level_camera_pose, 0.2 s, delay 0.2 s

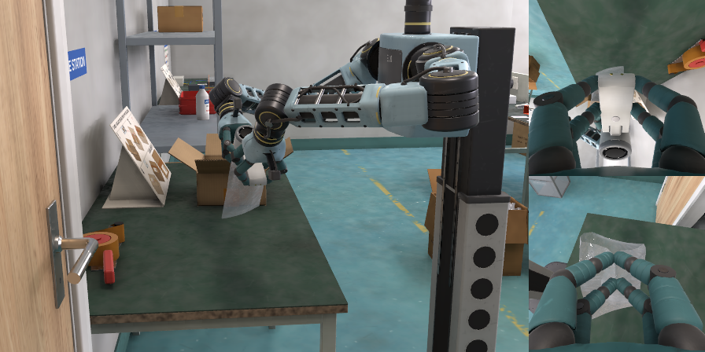R -56 338 1494, 22 65 -73, -96 0 -28, 0, tips 19 -10 129, 19 4 131, -19 5 132, -19 -5 132. L -21 320 1287, -19 72 67, -96 0 -28, 30, tips 19 23 130, 19 -24 130, -19 -24 131, -19 22 131. Base. Camera 1328, 0 25 97, 100 1 0
R486585623522565427404500472000t500500500i500500500m500500500r500500500 L495580572481572567404500472030t500500500i500500500m500500500r500500500 B500500500

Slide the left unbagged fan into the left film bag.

R486585623521564426404501473000t500508496i500482490m500477487r500523487 L495580572481572567404500472015t500471488i501546469m501547468r501455471
